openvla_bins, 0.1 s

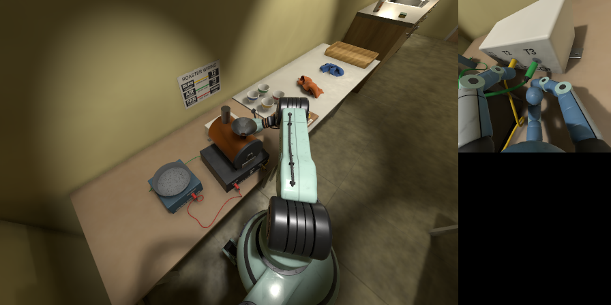R 69 -147 1005, -89 17 42, 44 12 89, 26, tips 0 -42 142, 1 1 141, 18 -10 95. Base. Camera 772, 0 -58 -82

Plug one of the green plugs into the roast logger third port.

128 128 128 128 128 128 45 128 133 128 128 128 128 128 128 128 128 128 128
